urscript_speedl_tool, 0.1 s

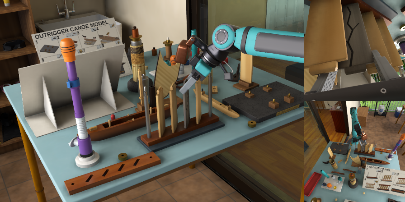R 77 543 1220, -62 76 18, -28 0 -96, 65. Camera 724, -3 44 90, 100 7 0

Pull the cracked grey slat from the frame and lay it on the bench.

speedl(in_tool([-0.022, 0.002, -0.025, 0.00, 0.00, 0.00]), a=5)
rq_move(128)
